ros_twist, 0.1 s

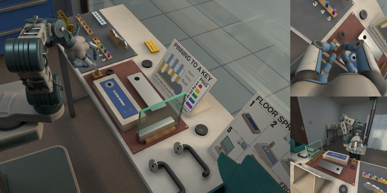R 433 102 116, 51 12 -85, 13 -99 -6, 29, tips 0 -24 158, 24 0 157, 0 24 157, -24 0 157. Base. Camera 192 -873 984, 32 59 -74, 91 -41 7

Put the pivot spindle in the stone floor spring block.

twist: {linear: {x: 0.025, y: 0.004, z: -0.046}, angular: {x: -0.18, y: 0.66, z: 0.00}}
gripper: {position: 0.029}
thumb: {thumb_x: 0.000, thumb_y: 0.000, thumb_z: 0.000}
index: {index_x: 0.000, index_y: 0.000, index_z: 0.000}
middle: {middle_x: 0.000, middle_y: 0.000, middle_z: 0.000}
ring: {ring_x: 0.000, ring_y: 0.000, ring_z: 0.000}
cmd_vel: {linear: {x: 0.000, y: 0.000}, angular: {z: 0.00}}
